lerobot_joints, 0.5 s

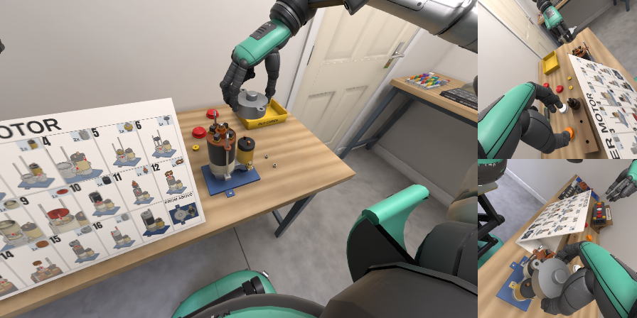R joints 134 65 -108 104 138 -78 -53, 425 -194 246, -1 1 -100, -1 100 1, 66, tips 15 6 125, 24 88 126, 6 87 125, -10 43 56, -22 41 51. L joints 107 51 -60 81 116 -99 -37, 495 212 338, 1 0 -100, -18 98 0, 41, tips 15 -19 124, 24 -75 126, 6 -75 126, -10 -40 66, -21 -39 59. Torso joints 232. Base. Camera 137 -33 421, 60 -30 -75, -39 -92 5
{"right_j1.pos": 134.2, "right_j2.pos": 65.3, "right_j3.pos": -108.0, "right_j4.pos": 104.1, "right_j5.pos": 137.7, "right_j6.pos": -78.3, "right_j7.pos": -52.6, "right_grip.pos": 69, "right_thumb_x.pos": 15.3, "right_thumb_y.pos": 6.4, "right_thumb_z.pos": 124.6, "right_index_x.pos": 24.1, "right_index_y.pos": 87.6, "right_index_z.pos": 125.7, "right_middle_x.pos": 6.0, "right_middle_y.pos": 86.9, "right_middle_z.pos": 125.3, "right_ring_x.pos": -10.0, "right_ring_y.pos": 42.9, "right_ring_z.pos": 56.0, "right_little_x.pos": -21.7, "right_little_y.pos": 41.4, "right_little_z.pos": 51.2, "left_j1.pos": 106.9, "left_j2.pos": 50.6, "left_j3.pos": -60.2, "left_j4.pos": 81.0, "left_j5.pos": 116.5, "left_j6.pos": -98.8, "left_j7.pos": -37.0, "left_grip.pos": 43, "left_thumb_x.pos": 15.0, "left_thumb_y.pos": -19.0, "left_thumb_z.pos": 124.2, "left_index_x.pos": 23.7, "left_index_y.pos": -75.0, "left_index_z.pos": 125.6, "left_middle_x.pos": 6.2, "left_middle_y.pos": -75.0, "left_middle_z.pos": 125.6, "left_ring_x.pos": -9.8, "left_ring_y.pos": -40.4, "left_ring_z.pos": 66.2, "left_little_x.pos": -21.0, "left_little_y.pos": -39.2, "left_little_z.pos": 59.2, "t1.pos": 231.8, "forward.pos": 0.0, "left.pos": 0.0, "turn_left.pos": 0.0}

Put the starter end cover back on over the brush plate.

{"right_j1.pos": 133.1, "right_j2.pos": 57.8, "right_j3.pos": -109.0, "right_j4.pos": 107.8, "right_j5.pos": 137.5, "right_j6.pos": -68.2, "right_j7.pos": -46.8, "right_grip.pos": 53, "right_thumb_x.pos": 15.7, "right_thumb_y.pos": 23.5, "right_thumb_z.pos": 123.6, "right_index_x.pos": 23.5, "right_index_y.pos": 79.6, "right_index_z.pos": 125.8, "right_middle_x.pos": 6.0, "right_middle_y.pos": 76.7, "right_middle_z.pos": 124.2, "right_ring_x.pos": -10.1, "right_ring_y.pos": 43.2, "right_ring_z.pos": 55.7, "right_little_x.pos": -21.0, "right_little_y.pos": 40.6, "right_little_z.pos": 52.0, "left_j1.pos": 106.9, "left_j2.pos": 50.6, "left_j3.pos": -60.2, "left_j4.pos": 81.0, "left_j5.pos": 116.5, "left_j6.pos": -98.8, "left_j7.pos": -36.9, "left_grip.pos": 43, "left_thumb_x.pos": 15.0, "left_thumb_y.pos": -18.7, "left_thumb_z.pos": 124.2, "left_index_x.pos": 23.6, "left_index_y.pos": -75.3, "left_index_z.pos": 125.6, "left_middle_x.pos": 6.2, "left_middle_y.pos": -75.3, "left_middle_z.pos": 125.5, "left_ring_x.pos": -9.9, "left_ring_y.pos": -40.6, "left_ring_z.pos": 66.3, "left_little_x.pos": -21.5, "left_little_y.pos": -39.5, "left_little_z.pos": 58.9, "t1.pos": 231.5, "forward.pos": -0.1, "left.pos": -0.1, "turn_left.pos": 0.0}
